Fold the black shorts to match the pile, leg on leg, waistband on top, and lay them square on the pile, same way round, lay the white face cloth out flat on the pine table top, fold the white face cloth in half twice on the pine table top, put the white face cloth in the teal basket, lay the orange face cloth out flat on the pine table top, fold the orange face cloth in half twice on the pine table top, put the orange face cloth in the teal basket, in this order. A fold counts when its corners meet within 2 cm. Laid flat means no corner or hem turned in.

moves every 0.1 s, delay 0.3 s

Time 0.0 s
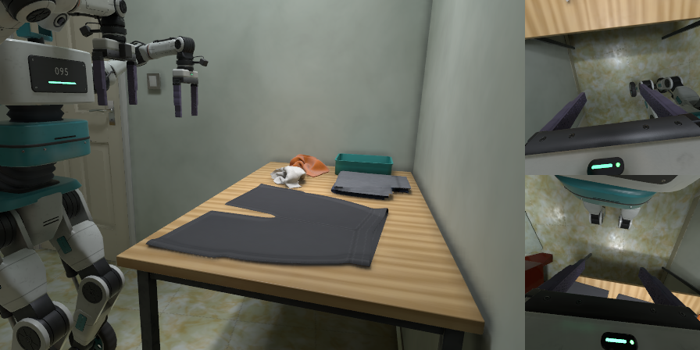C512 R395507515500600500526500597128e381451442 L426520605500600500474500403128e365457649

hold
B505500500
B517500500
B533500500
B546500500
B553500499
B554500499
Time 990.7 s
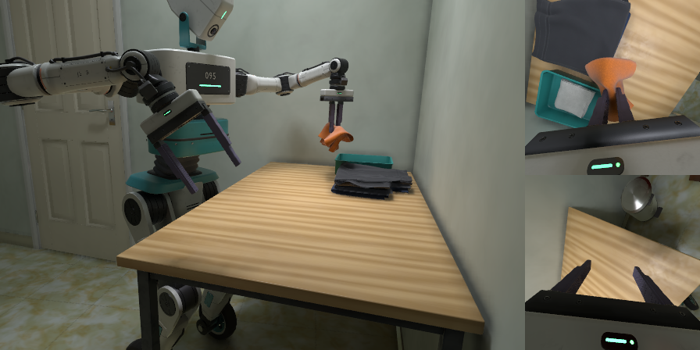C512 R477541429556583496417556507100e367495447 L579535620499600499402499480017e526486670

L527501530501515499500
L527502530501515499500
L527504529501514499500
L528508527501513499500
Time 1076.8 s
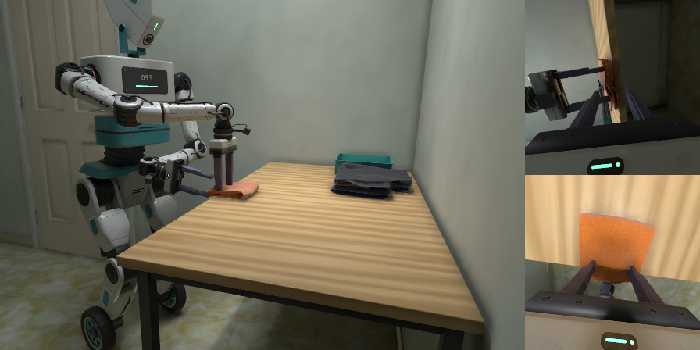C512 R468580554501600499469500405080e397512530 L455580560594517471484599505060e426560646

L498505501498500492500
R498501500 L497505500498500493500
L497504500498500493500e499498492
L498502501499501494500e503497492
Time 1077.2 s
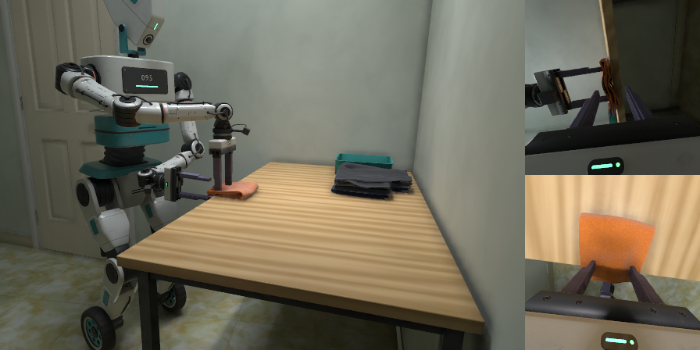C512 R468580554501600499469499405080e396512529 L454583560595504471496600501060e423560645

L500500500499500496500
hold
hold
hold
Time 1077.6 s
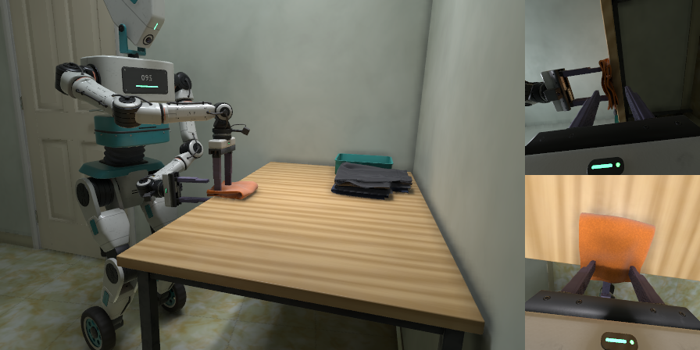C512 R467580554501600499469500405080e396513529 L453584560595493470506600498060e422560642

hold
R499499500
R499496500
R500493500
R501490500500500500497
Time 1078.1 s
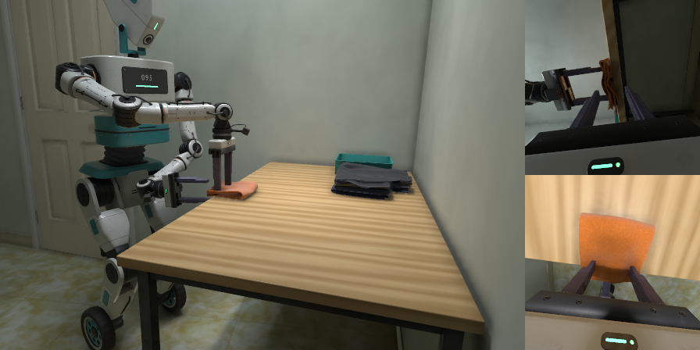C512 R467580554501600499469499405080e396512529 L453584560595493470507600498060e422559641

R502489500500503500496
R502489500500507500500
R503491500500511500500
R505493500500514500496
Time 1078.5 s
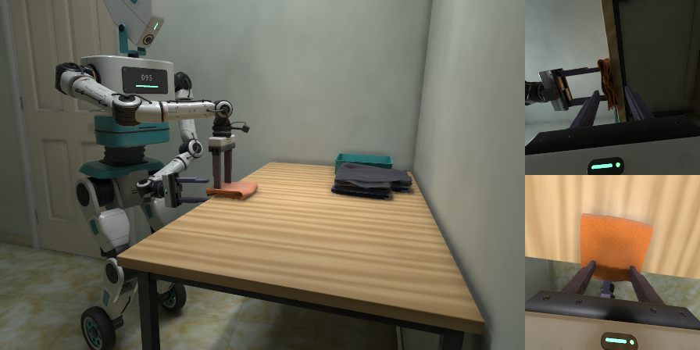C512 R467577554501600499469500405080e396511529 L453584560595493471507600498060e422559641

R506494500500516500500
R506495500500516500496
R506495500500516500500
R507496500500516500496
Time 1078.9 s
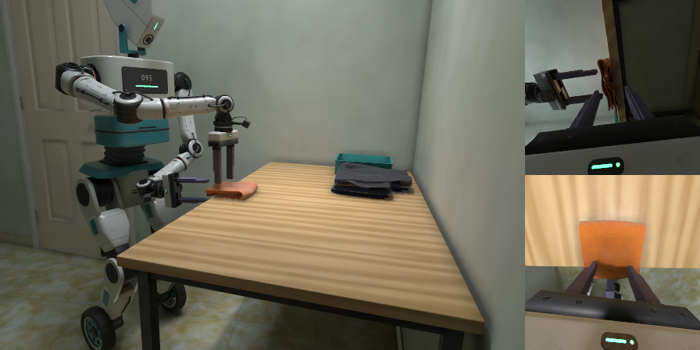C512 R469573554501600499455500411072e397510530 L453584560595493471507600498060e422559641

R508496500500516500500
R507497501500517500497
R506498501500516500500
R506499500500516500497
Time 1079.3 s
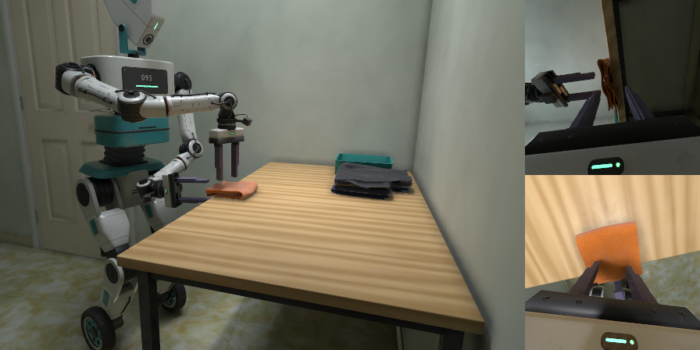C512 R471571554500600499434500425064e399508533 L453584560595493471507600498060e422559641

R506499500500516500500
R506500500500516499500
R505500501500516499500
R505501500500516500495
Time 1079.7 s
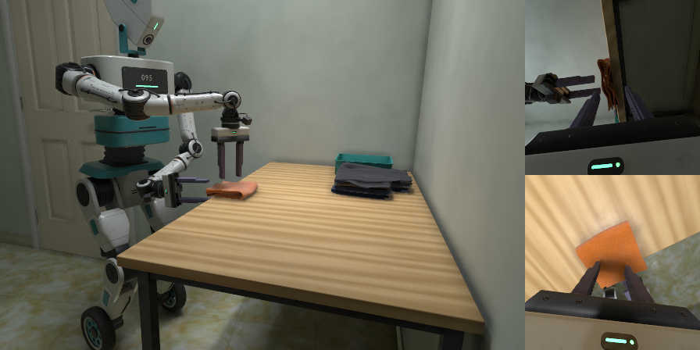C512 R474570554500600500418499443058e402507536 L453584560595493471507600498060e422559641

R505501500500516500500
R505501501500516500500
R504502501500516500500
R504502500500516500495
